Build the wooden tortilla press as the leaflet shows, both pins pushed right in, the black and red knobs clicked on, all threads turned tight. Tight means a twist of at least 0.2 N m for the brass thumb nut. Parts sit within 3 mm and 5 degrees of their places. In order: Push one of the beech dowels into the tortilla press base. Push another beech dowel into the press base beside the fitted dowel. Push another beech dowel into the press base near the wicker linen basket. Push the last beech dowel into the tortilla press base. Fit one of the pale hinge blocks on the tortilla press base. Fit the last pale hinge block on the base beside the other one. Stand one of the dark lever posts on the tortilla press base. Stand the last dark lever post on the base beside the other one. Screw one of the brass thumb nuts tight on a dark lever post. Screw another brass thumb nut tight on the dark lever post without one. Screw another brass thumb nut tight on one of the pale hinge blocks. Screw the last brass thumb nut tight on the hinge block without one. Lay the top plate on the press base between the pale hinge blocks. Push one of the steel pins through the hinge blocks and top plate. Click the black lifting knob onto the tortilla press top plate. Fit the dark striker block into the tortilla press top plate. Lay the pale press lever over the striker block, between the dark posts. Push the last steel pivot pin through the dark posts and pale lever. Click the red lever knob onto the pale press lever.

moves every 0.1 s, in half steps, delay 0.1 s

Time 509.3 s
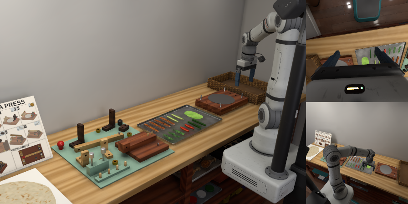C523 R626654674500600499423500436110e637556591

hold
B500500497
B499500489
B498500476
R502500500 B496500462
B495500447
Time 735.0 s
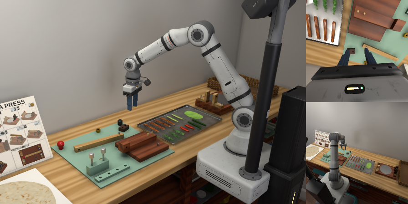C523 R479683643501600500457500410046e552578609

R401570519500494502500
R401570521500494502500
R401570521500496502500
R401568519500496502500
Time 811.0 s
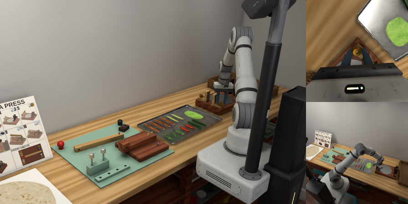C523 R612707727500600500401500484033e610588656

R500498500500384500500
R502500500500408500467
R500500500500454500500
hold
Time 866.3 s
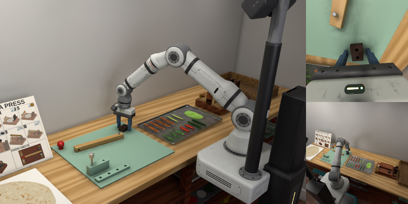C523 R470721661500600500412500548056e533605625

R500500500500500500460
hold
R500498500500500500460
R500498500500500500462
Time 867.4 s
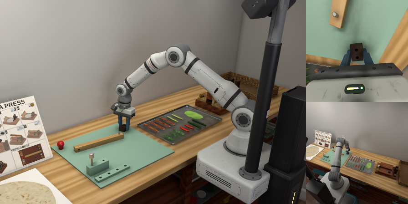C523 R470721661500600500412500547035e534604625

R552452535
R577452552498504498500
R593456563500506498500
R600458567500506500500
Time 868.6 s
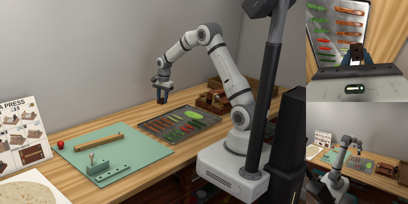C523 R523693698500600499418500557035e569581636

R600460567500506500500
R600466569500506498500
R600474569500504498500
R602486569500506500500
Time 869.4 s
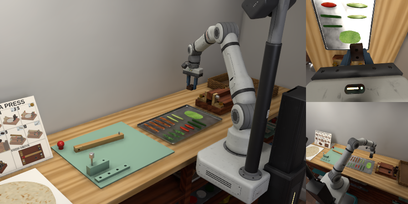C523 R567684728500600499423500564035e590583648

R606504571500506500500
R606504571502506500500
R604502571502506500500
R604502571500506498500
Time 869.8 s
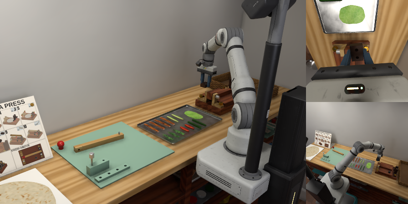C523 R590684743499600499426500567035e600591658

R604504571500506498500
R604504571502506500500
R602504569502506500500
R589512559500506500500
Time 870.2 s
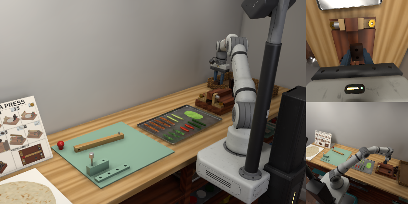C523 R612685759499600499429500570035e611605669

R571522548
R542526528502502498500
R517524511
R502514504
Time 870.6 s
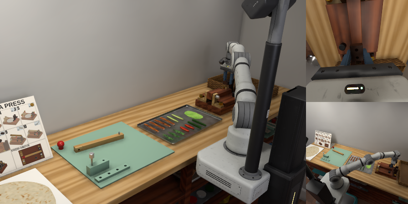C523 R628690769499600499431500572035e619625677

R500508502
R500504500
hold
hold
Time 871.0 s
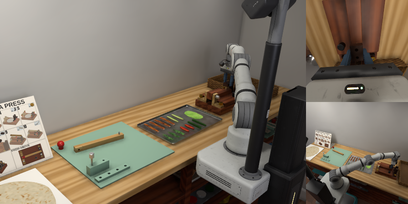C523 R628692770500600500431500572035e619626678

R500500500
hold
R500504500498502502500
R500508500
R500514500
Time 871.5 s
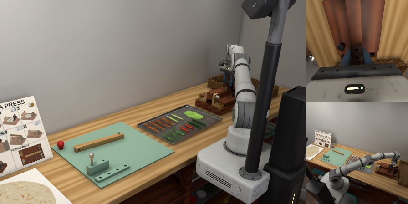C523 R628692770499600499431500573035e619627678

R498516498
R498516498
R500512500
R500506500500500502500
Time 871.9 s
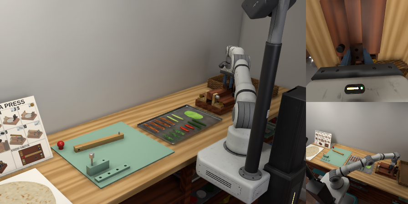C523 R628695770499600499432500573035e619628678

R500500500
hold
hold
R500510500
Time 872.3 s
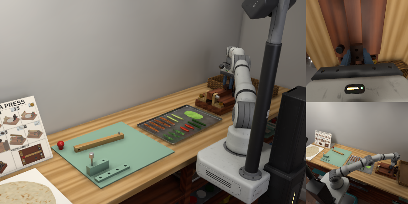C523 R628696770498600499432500573035e619629678

R500518500
hold
R500504500
hold
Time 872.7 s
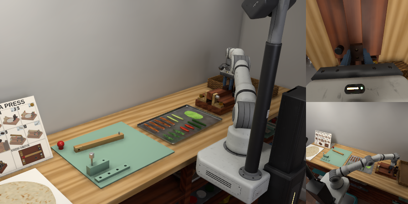C523 R628698770499600499432500573035e619629678

hold
R500504500500500500512
hold
hold
hold
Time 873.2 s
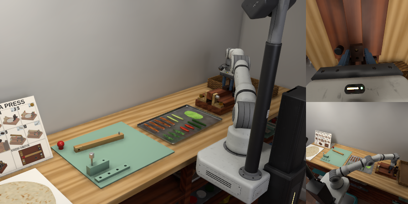C523 R628699770499600499432500573047e619629678

hold
hold
R502478500
R498454496
R485438485500500500497
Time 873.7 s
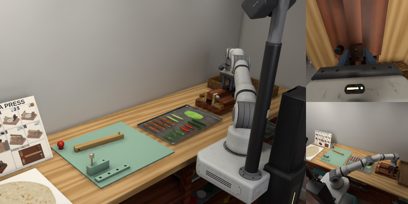C523 R628697770499600499432500573047e619629678

R464438472
R437460453
R414488434500502500500
R404504423
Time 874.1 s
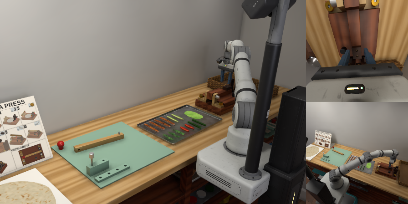C523 R621686764499600499432500573044e615613673

R402510419498502500500
R400512419498502500500
R400512419
R400512419500502500500
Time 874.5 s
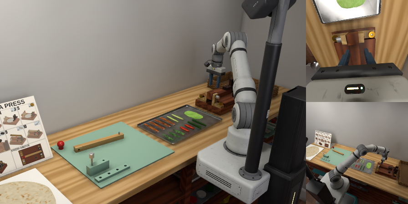C523 R599688747499600499433500574044e604594661

R400512419
R400512421498502502500
R400510421498502502500
R400510421500502500500
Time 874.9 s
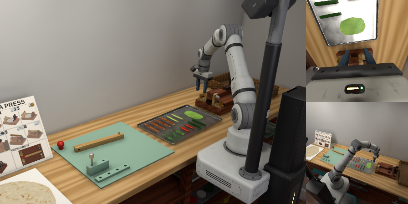C523 R578691729499600499434500575044e594584651

R400510419500502500500
R400512419
R402512421500502500500
R402512421500504500500
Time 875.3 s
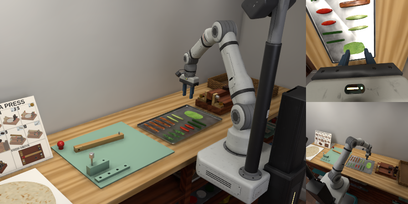C523 R556693712499600499435500576044e584579642

R400510421
R400510419
R400512419498502502500
R400512421
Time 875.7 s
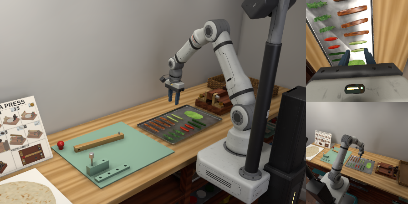C523 R534695694500600500437500577044e574578634

R400512421500502500500
R400510421500502500500
R400510419
R400510419500502502500
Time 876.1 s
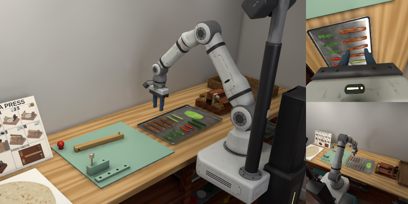C523 R513698677500600500438500578044e563579627

R400512419
R400512421498502500500
R400512421498502500500
R402512421500502500500
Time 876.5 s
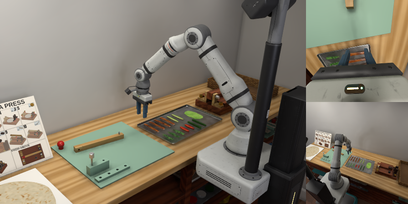C523 R491701659500600500439500579044e551583620

R402510419500502502500
R400510419500502502500
R400512421
R402512421498502500500
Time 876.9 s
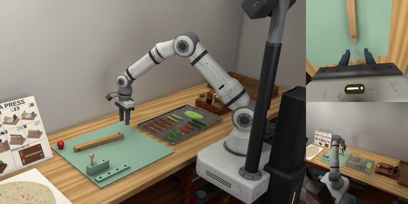C523 R469703642500600500440500580044e539590612

R402510419
R402510421500502500500
R408512425
R429514442500502502500
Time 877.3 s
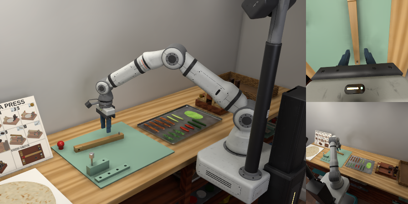C523 R448706624501600500441501581044e526603604

R452512462
R475508481
R492506494
hold
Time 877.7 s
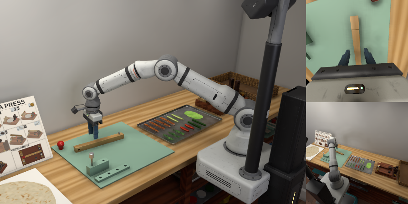C523 R436708615501600500442500582044e520612599

hold
hold
hold
R500512500
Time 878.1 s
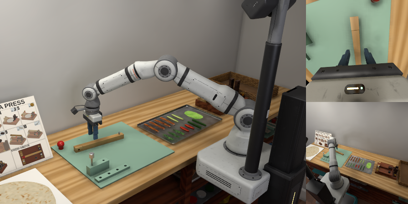C523 R436709615500600500442500582044e520612599

R500526500
R500540500
R500544500
R502542500
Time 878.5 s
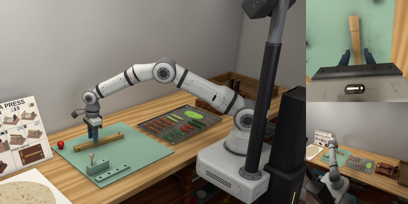C523 R436715615500600500442500582044e518615600

R502532500
R502516500
hold
R500500500
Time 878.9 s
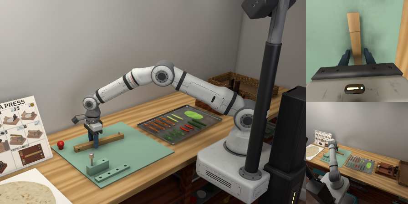C523 R436721615500600500442500582044e517618600

R500500500500502500460
R500500500500502500460
R500498500500500500460
R500498500500500500461
hold
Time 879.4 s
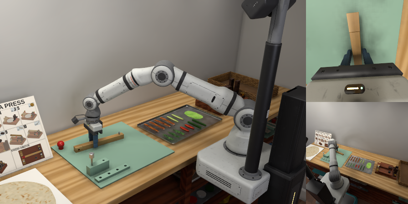C523 R436721615500600500443500582030e517618600

R500500500
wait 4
R502488502500498500500
R508476506500496500500
R527464521500486500500
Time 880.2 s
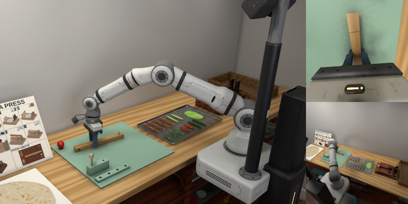C523 R436720615500600500442500582024e517618600

R550460539500476500500
R573466558500466500500
R590476571500458498500
R596480577500454498500
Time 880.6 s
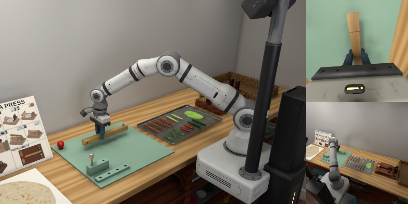C523 R446713623500600500429500571024e524606604

R596480577500452498500
R598478577500452500500
R596478577500452500500
R596480577502452498500
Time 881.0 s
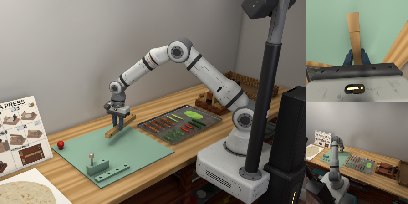C523 R467709640500600499409500542024e536594612

R596480577502452498500
R596480577500454500500
R598480577500454500500
R596480577502452498500
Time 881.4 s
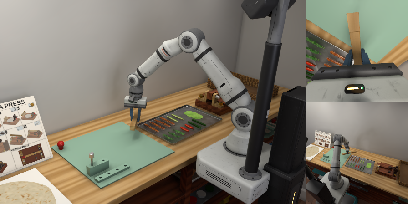C523 R488705657500600499400500507024e548585620

R596480575502452498500
R596480575502452500500
R596480577500452500500
R596478577500452498500
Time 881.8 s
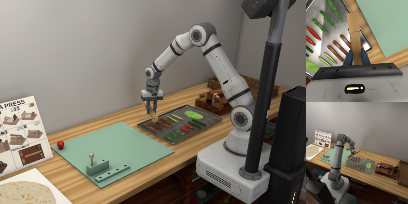C523 R509701673499600499404499472024e560580627

R596480577502452498500
R596480577502454500500
R598480577502454500500
R596480577502452500500
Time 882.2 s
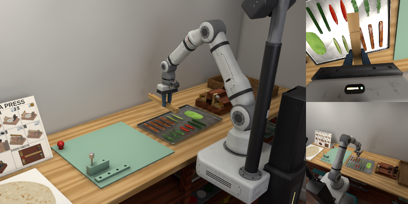C523 R529696690500600499420499440024e572578633

R596480577500452500500
R596480577500452498500
R596480577502452498500
R596480575502452500500
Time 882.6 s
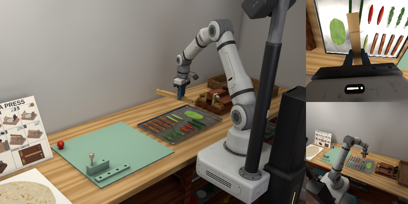C523 R550692707500600499446499416024e582578640

R596478575502452500500
R596480577500454500500
R596482575500454500500
R596480575502452500500
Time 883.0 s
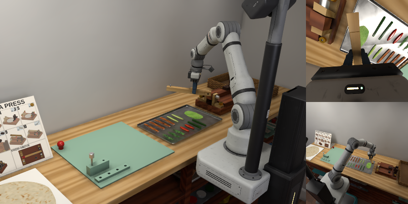C523 R571688724500600499479499402024e592581647

R596478575502452500500
R596480577500452500500
R596482577500452500500
R596482577502454500500
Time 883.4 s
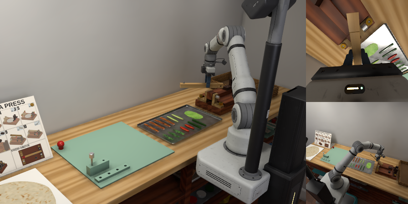C523 R592684740499600499515499401024e601589656

R596480575502454500500
R596480575502452500500
R594482573502454500500
R579492564502460498500
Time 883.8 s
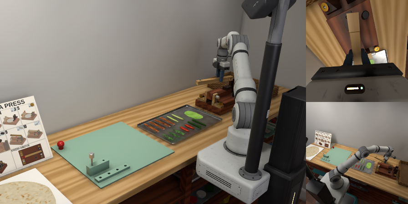C523 R613680757499600499549499413024e611602667

R563504551502470498500
R536516530500482500500
R515520513500492500500
R502516504
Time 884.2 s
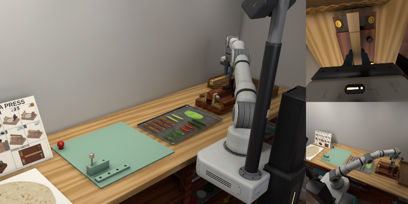C523 R627681768500600499568499427024e618622676

R500508500
hold
hold
hold
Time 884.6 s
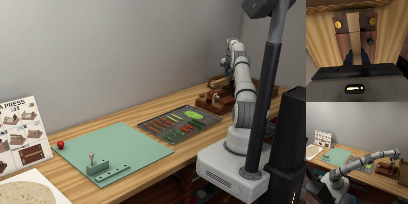C523 R627683769500600499569499427024e618623677

R500502500
R500508500
R500512500
R500514498500502502500
R500514498
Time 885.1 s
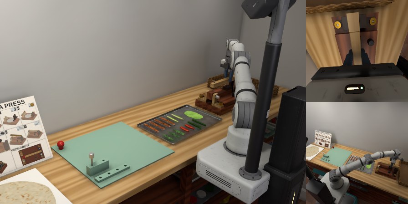C523 R627685769500600499569499427024e618623677

R500512500
hold
R500502500
hold
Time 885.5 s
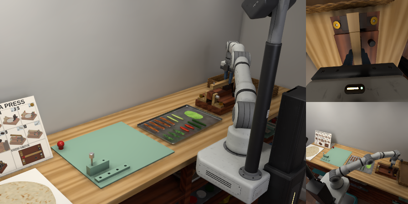C523 R627688769499600499568500427024e618624677

hold
R500500500
R500504500
R500512500
R500520498
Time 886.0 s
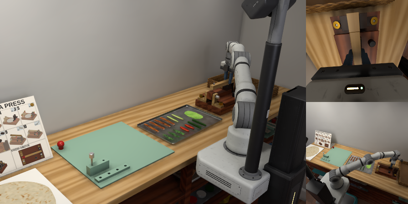C523 R627688769499600499568500427024e618624677

R500522498
R500518500500498500500
R500510500
hold
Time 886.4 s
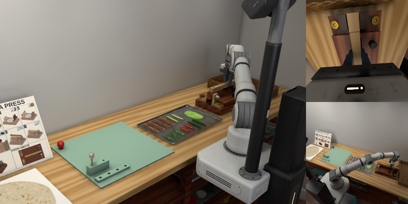C523 R627693769499600499568500427024e618625677

hold
R500504500500500500512
hold
hold
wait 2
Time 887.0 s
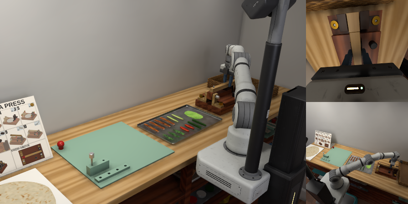C523 R627693769499600499568500427034e618625677

hold
hold
hold
R500476500
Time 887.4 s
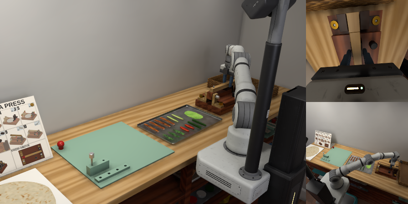C523 R627693769499600499568500427036e618625677

R498450496500500500506
R485434483
R470436466
R451456444
